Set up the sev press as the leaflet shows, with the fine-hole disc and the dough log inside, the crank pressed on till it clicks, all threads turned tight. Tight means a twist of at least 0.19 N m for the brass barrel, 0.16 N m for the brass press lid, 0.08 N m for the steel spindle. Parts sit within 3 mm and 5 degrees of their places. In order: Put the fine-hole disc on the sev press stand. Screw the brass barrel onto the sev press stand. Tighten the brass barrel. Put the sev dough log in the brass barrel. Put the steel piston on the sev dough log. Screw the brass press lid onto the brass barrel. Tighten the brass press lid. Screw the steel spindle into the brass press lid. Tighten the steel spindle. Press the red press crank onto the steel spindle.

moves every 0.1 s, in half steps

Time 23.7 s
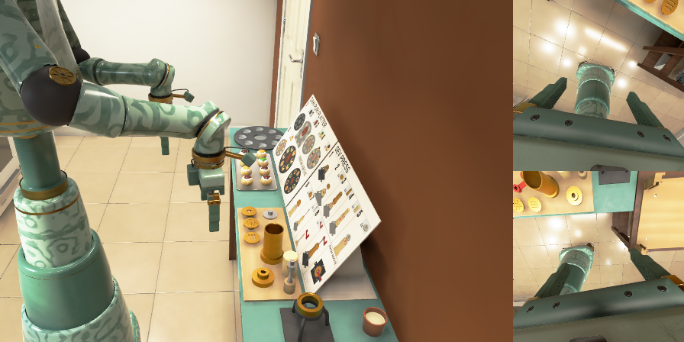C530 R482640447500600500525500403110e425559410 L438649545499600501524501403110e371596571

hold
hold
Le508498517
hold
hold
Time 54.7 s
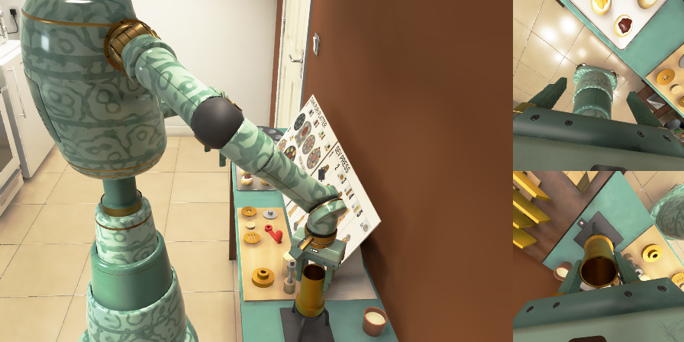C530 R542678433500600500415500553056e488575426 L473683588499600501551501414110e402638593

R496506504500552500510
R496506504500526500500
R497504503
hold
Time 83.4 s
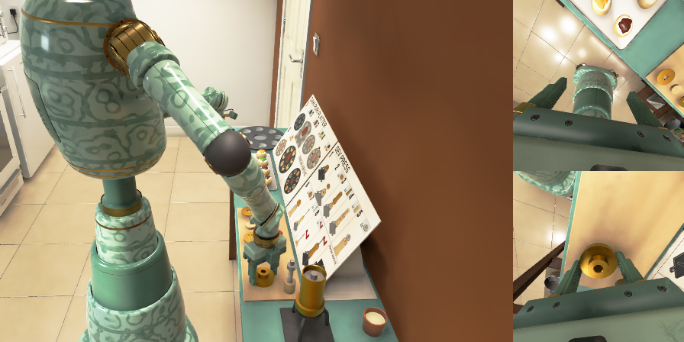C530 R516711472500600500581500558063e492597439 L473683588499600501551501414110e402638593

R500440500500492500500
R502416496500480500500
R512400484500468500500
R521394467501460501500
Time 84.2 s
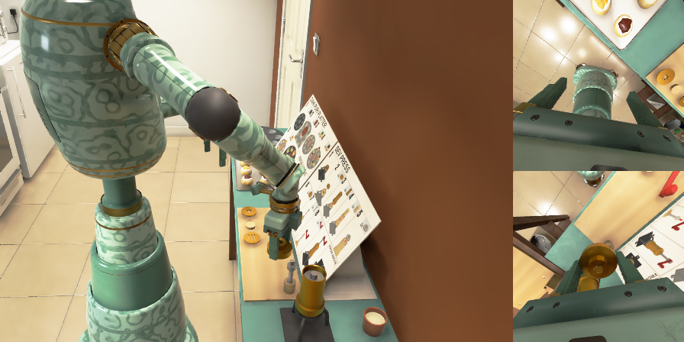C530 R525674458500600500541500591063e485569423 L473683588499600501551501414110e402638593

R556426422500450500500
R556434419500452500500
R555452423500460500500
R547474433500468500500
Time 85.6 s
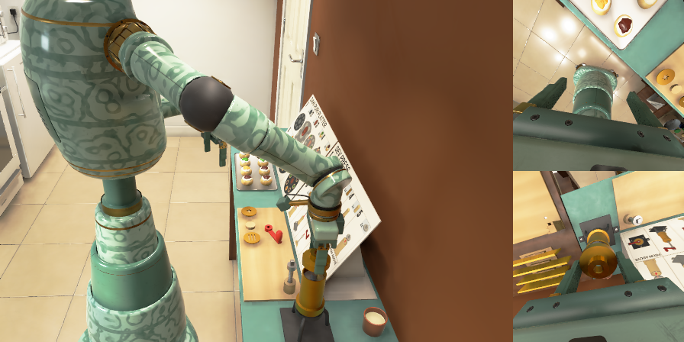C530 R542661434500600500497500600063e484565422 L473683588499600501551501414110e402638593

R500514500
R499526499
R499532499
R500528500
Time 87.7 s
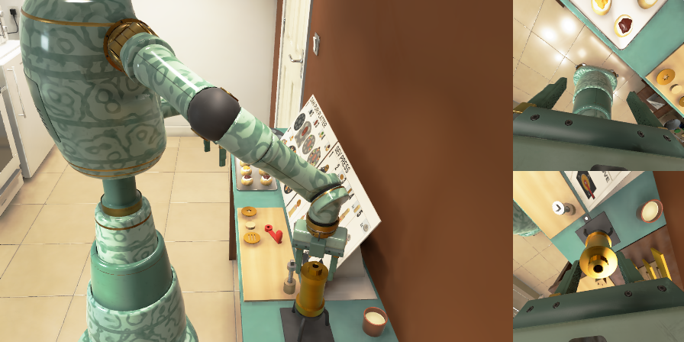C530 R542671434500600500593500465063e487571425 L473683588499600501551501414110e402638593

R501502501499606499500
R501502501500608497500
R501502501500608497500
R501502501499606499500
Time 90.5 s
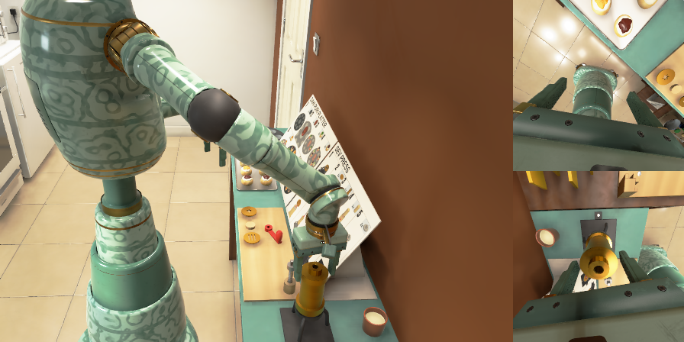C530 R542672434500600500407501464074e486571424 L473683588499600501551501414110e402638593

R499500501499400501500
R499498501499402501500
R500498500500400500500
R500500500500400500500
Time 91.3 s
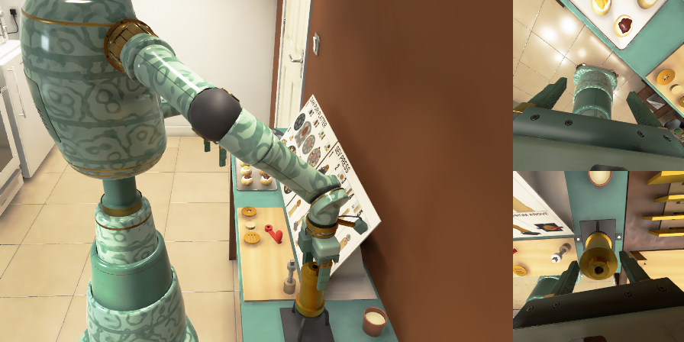C530 R542672434500600500534500406074e487571425 L473683588499600501551501414110e402638593

R500498500499402501500
R500498500500402500500
R500500500500400500500
R500500500500400500500
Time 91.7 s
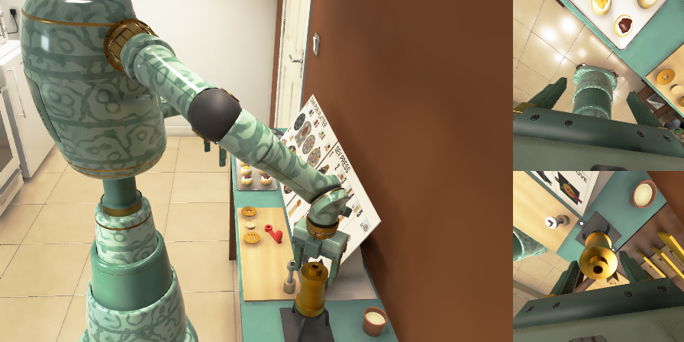C530 R543672434500600500590500456074e487571425 L473683588499600501551501414110e402638593

R499500501500400500500
R499498501500400500500
R500498500499406499500
R499498499499424499500
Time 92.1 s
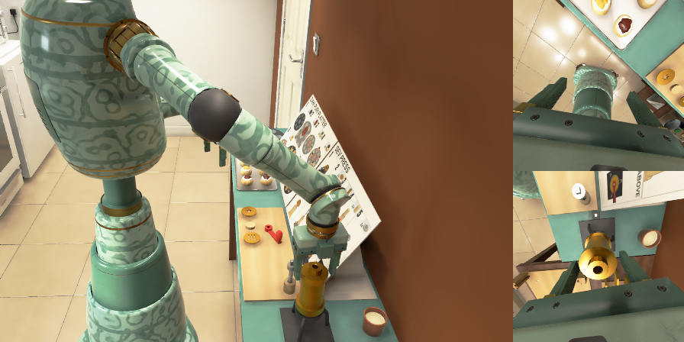C530 R543672434500600500596500529074e487571425 L473683588499600501551501414110e402638593

R499500499500450500500
R500500500500476500500
hold
R499498501500500500500
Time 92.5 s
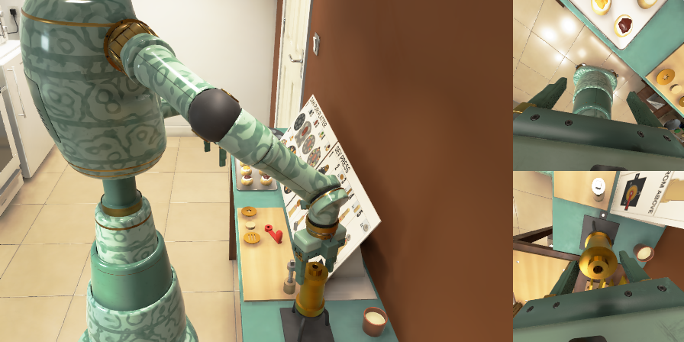C530 R542672434500600500586500551074e487571425 L473683588499600501551501414110e402638593

R499498501500500500480
hold
hold
hold
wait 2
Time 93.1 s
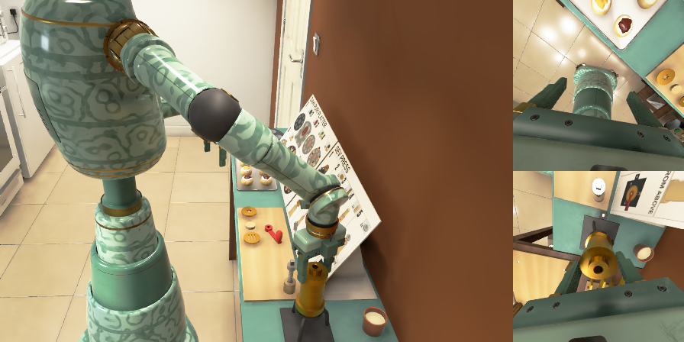C530 R542672434500600500586500551063e487571425 L473683588499600501551501414110e402638593

R500500500500542500500
R500500500500584500500
R500500500500598500500
R500500500500598500500
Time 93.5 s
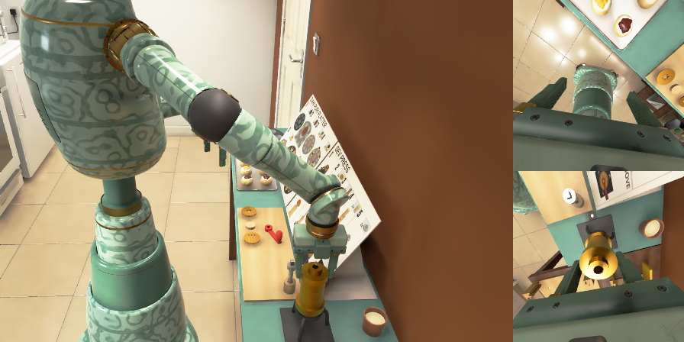C530 R542672434500600500600500503063e487571425 L473683588499600501551501414110e402638593

R500500500501598499500
R500500500501598499500
R500500500500598500500
R500500500500598500500
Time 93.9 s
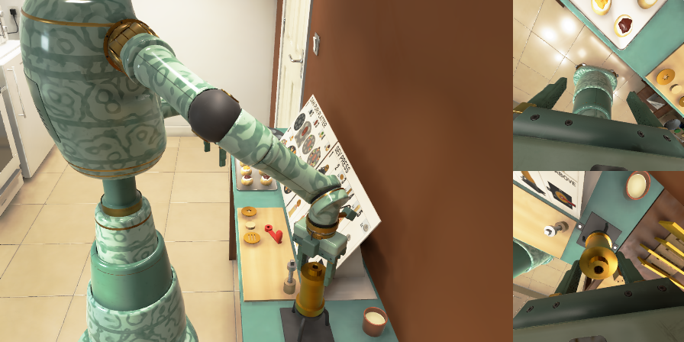C530 R542672434500600500575500434063e487571425 L473683588499600501551501414110e402638593

R500500500500598500500
R500500500499598499500
R500500500499596499500
R500500500500596500500
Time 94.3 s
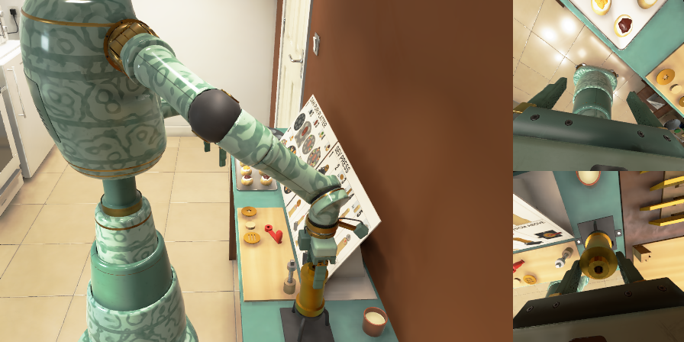C530 R542672434500600500500500400063e487571425 L473683588499600501551501414110e402638593

R500500500499598499500
R500500500499598499500
R500500500500596500500
R500500500500598500500
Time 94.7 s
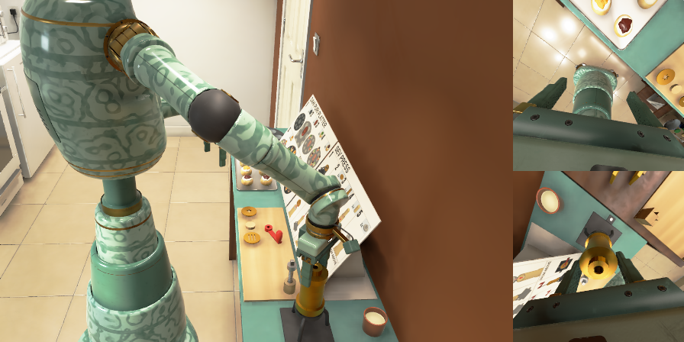C530 R542672434500600500432500427063e487572425 L473683588499600501551501414110e402638593

R500500500500598500500
R500500500500596500500
R500500500500588500500
R500500500500580500500
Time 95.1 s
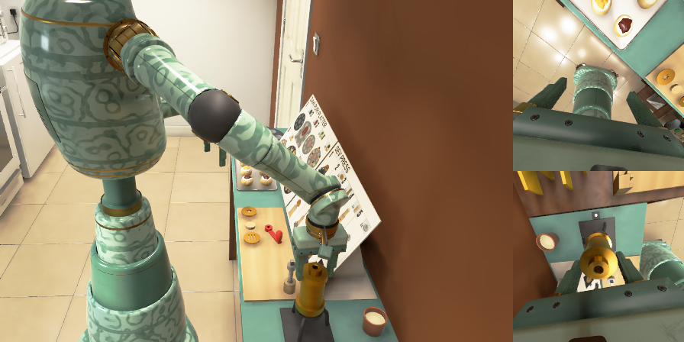C530 R542672434500600500401500489063e487572425 L473683588499600501551501414110e402638593

R500500500500568500500
R500500500500554500500
R500500500500542500500
R500500500500530500500
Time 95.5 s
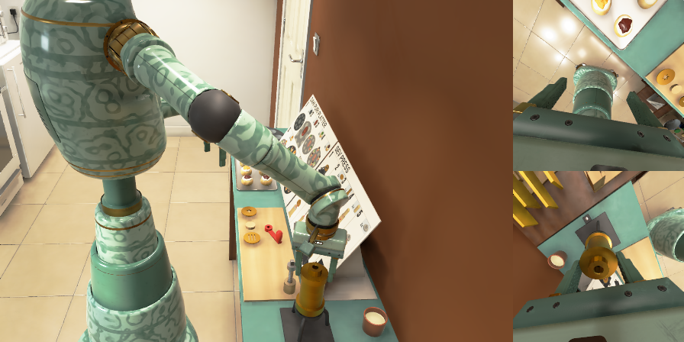C530 R542672434500600500404500526063e487572425 L473683588499600501551501414110e402638593

R500500500500516500500
hold
hold
R500500500500502500511
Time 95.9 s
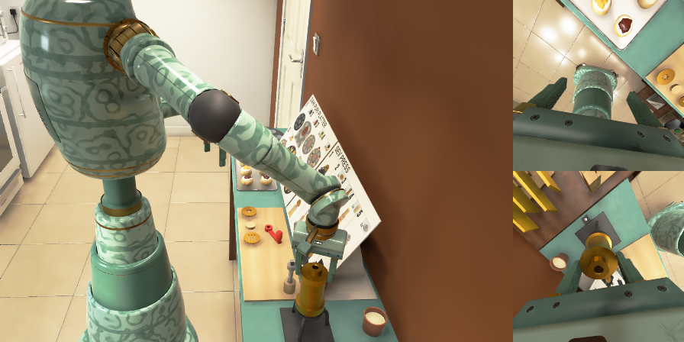C530 R542672434500600500405500530064e487572425 L473683588499600501551501414110e402638593

hold
hold
hold
R500496500
R500484500
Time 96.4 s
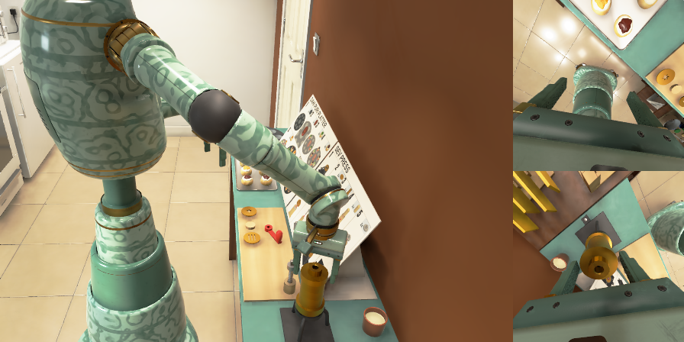C530 R543672434500600500405500531074e487572425 L473683588499600501551501414110e402638593

R499470501
R497454503500494500500
R497446508500484500467
R492460529500458500500
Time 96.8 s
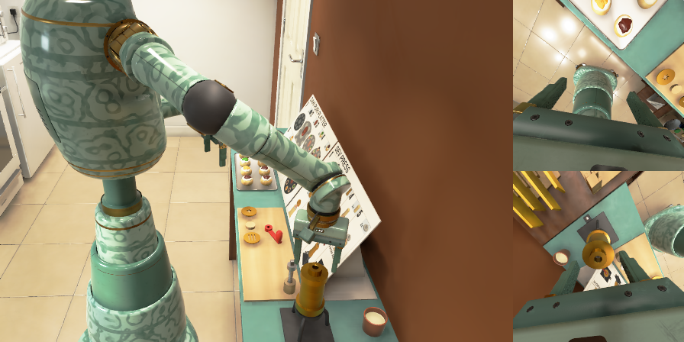C530 R542663434500600500403500525065e484566422 L473683588499600501551501414110e402638593

R485480549500432500500
R483500562500410500500
R481514566500398500500
R480524561500394503500
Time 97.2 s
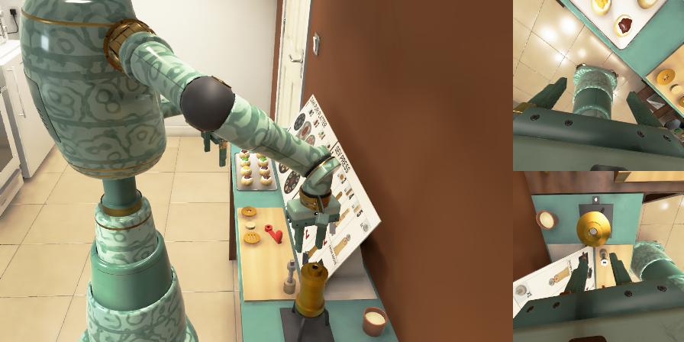C530 R539662447501600500408501462041e484565422 L473683588499600501551501414110e402638593

R482532557500392503500
R485540552500392500500
R486548548500394500500
R488556538500400500500e523532522
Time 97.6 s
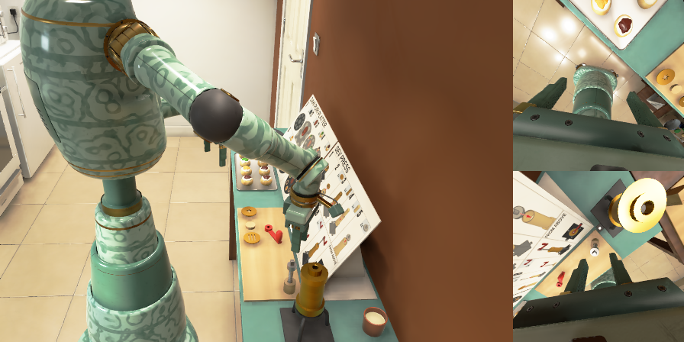C530 R535671459500600500466500406041e488573426 L473683588499600501551501414110e402638593

R492558527500412500500e520530522
R498544515500436500500
R496532504500462500500
R497516500500482500500
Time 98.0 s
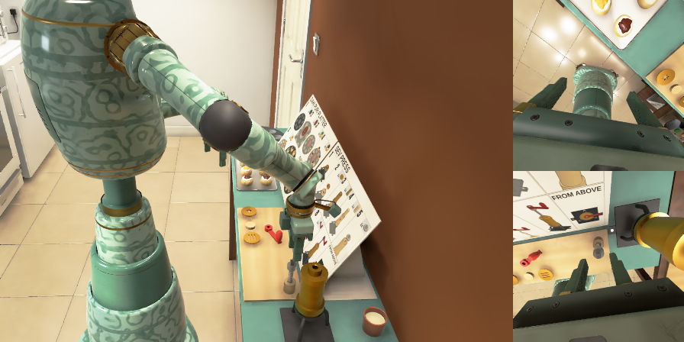C530 R534681462500600500516500401041e491578429 L473683588499600501551501414110e402638593

hold
hold
hold
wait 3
R499506501
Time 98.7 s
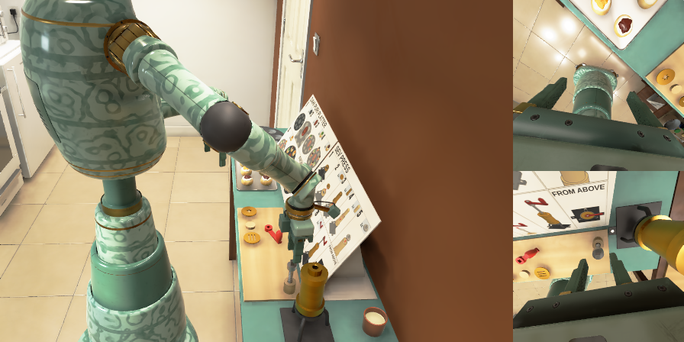C530 R534682462500600500518500402041e491579430 L473683588499600501551501414110e402638593

R499514501
R496528501
R494536500
R497536500
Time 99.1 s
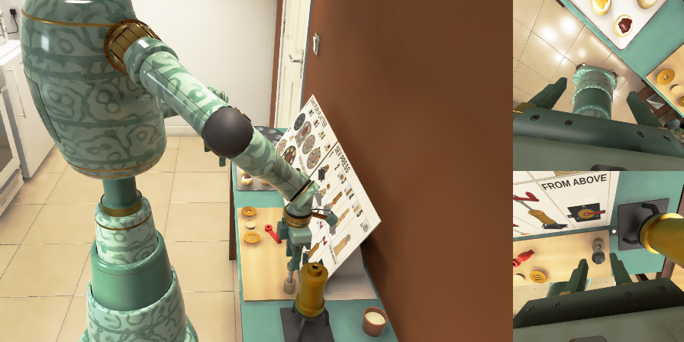C530 R533688463500600500518500402041e492582432 L473683588499600501551501414110e402638593

R500532500
R500524500
R500514500
R499506501
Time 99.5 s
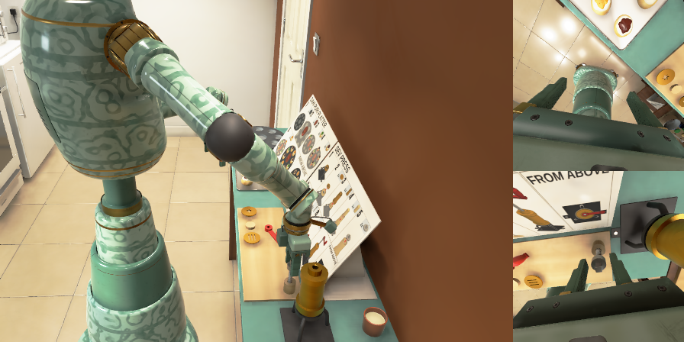C530 R533694463500600500518500402041e493586434 L473683588499600501551501414110e402638593

hold
hold
R500498500500500500475
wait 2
R500500500
hold
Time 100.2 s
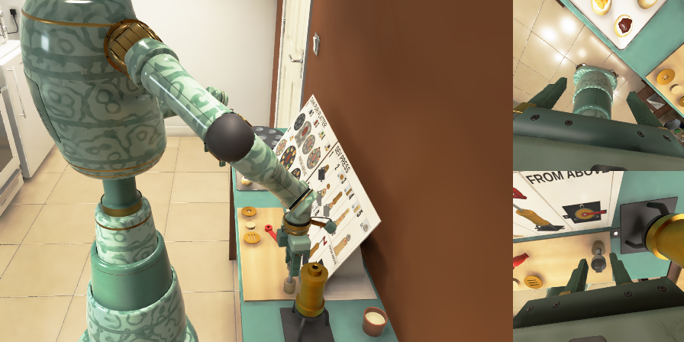C530 R533694463500600500518500402032e493586434 L473683588499600501551501414110e402638593

hold
hold
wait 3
R499486499
R499470499
